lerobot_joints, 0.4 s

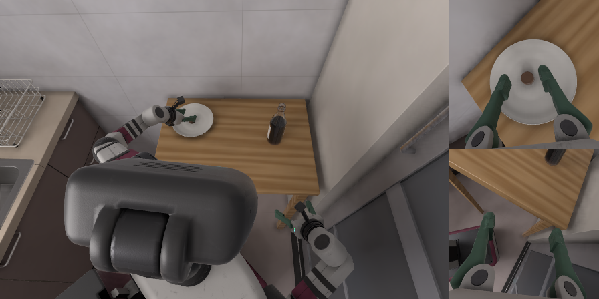R joints 0 0 108 -141 85 -58, 385 -35 96, 32 63 -70, 89 -46 -1, 100. L joints -14 58 63 -77 25 -48, 386 574 67, 70 12 -71, 17 -99 -1, 52. Torso joints 774. Camera 78 -76 919, 31 40 -86, 74 -67 -5
{"right_j1.pos": -0.5, "right_j2.pos": -0.2, "right_j3.pos": 108.0, "right_j4.pos": -140.6, "right_j5.pos": 84.6, "right_j6.pos": -58.2, "right_grip.pos": 100, "left_j1.pos": -14.2, "left_j2.pos": 57.9, "left_j3.pos": 62.8, "left_j4.pos": -77.2, "left_j5.pos": 24.7, "left_j6.pos": -47.9, "left_grip.pos": 52, "t1.pos": 774.3}

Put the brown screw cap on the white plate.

{"right_j1.pos": -0.4, "right_j2.pos": -0.3, "right_j3.pos": 108.0, "right_j4.pos": -140.7, "right_j5.pos": 84.6, "right_j6.pos": -58.2, "right_grip.pos": 100, "left_j1.pos": -27.4, "left_j2.pos": 71.2, "left_j3.pos": 77.7, "left_j4.pos": -71.7, "left_j5.pos": 18.8, "left_j6.pos": -36.8, "left_grip.pos": 97, "t1.pos": 774.2}
